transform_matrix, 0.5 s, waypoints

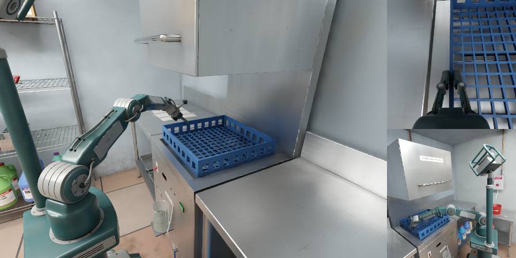R 751 345 89, 72 -12 -69, -17 -99 0, 8. Base. Camera 3 -653 541, 58 72 -38, 78 -63 1
matrix: 0.676 -0.167 0.718 0.751 -0.114 -0.986 -0.122 0.345 0.728 0.000 -0.685 0.089; gripper: 0.008
base: 0.000 0.000 0.000

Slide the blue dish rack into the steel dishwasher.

matrix: 0.677 -0.148 0.720 0.750 -0.101 -0.989 -0.109 0.347 0.729 0.001 -0.685 0.090; gripper: 0.049
